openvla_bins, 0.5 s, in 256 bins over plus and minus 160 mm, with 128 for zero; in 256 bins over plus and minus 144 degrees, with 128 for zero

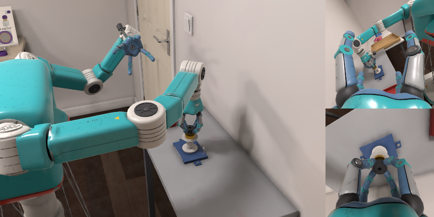R 97 68 1071, 1 86 51, 76 -34 55, 27, tips 0 -20 123, 20 0 123, 0 20 123, -20 0 122. L -108 -199 1141, 16 55 -82, -95 -14 -28, 126, tips 0 73 123, 73 0 123, 0 -73 123, -73 0 123. Base. Camera 711, -4 -86 -51

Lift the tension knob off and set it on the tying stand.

127 127 127 128 118 122 25 128 128 128 128 128 128 128 128 128 128 128 128 128 128 128 128 128 128 255 128 128 128 128 128 128 128 128 128 128 128 128 128 128 128
